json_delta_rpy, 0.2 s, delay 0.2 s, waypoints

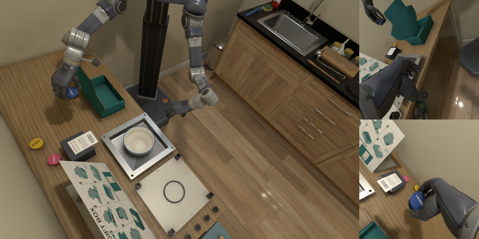R 619 -276 1042, 0 0 -100, 91 -41 0, 47, tips 15 13 125, 21 75 126, 4 75 125, -13 68 122, -27 69 109. L 521 214 895, 0 -4 -100, -3 100 -4, 59, tips 15 -9 125, 21 -84 125, 4 -83 125, -13 -85 122, -27 -87 109. Base. Camera 1182 88 1814, -56 13 -82, -7 98 21

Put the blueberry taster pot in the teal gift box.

{"right": {"position": {"x": -4.8, "y": 98.4, "z": -8.8}, "rotation": {"roll": 0.5, "pitch": 0.0, "yaw": 2.0}, "grip": 0.34, "thumb": {"thumb_x": 1.1, "thumb_y": 17.2, "thumb_z": -2.5}, "index": {"index_x": -0.5, "index_y": -11.5, "index_z": -2.1}, "middle": {"middle_x": 0.4, "middle_y": -7.5, "middle_z": -2.0}, "ring": {"ring_x": 0.0, "ring_y": -0.1, "ring_z": 0.0}, "little": {"little_x": -0.1, "little_y": -0.2, "little_z": 0.0}}, "left": {"position": {"x": -0.4, "y": 0.4, "z": -0.3}, "grip": 0.61, "thumb": {"thumb_x": 0.1, "thumb_y": -0.1, "thumb_z": 0.0}, "index": {"index_x": 0.0, "index_y": -0.1, "index_z": 0.0}, "middle": {"middle_x": 0.1, "middle_y": 0.9, "middle_z": 0.6}, "ring": {"ring_x": 0.1, "ring_y": 0.3, "ring_z": 0.2}, "little": {"little_x": -0.3, "little_y": 0.7, "little_z": 0.1}}, "base": {"forward": 0.0, "left": -0.1, "turn_left": 0.0}}
